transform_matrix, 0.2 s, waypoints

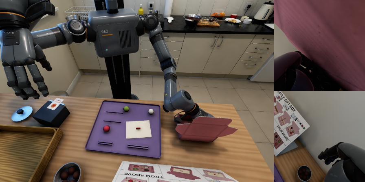R 538 -280 1239, 0 0 -100, 100 0 0, 96, tips 17 -13 122, 29 106 123, 6 107 125, -18 107 121. L 712 308 895, 20 25 -95, -67 -67 -32, 17, tips 16 -23 124, 26 -70 125, 6 -44 74, -13 -40 65. Camera 884 -88 1481, -66 18 -73, 27 96 -1
right matrix: 0.000 1.000 -0.001 0.538 1.000 0.000 0.000 -0.280 0.000 -0.001 -1.000 1.239; gripper: 0.096; thumb: 0.017 -0.013 0.122; index: 0.029 0.106 0.123; middle: 0.006 0.107 0.125; ring: -0.018 0.107 0.121
left matrix: 0.713 -0.672 0.197 0.712 -0.700 -0.669 0.251 0.308 -0.036 -0.317 -0.948 0.895; gripper: 0.017; thumb: 0.016 -0.023 0.124; index: 0.026 -0.070 0.125; middle: 0.006 -0.044 0.074; ring: -0.013 -0.040 0.065

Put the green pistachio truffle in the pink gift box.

right matrix: 0.000 1.000 0.000 0.538 1.000 0.000 0.000 -0.280 0.000 0.000 -1.000 1.239
left matrix: 0.713 -0.672 0.198 0.712 -0.700 -0.669 0.250 0.305 -0.036 -0.317 -0.948 0.921; gripper: 0.018; index: 0.025 -0.070 0.125; middle: 0.006 -0.044 0.075; ring: -0.013 -0.040 0.066
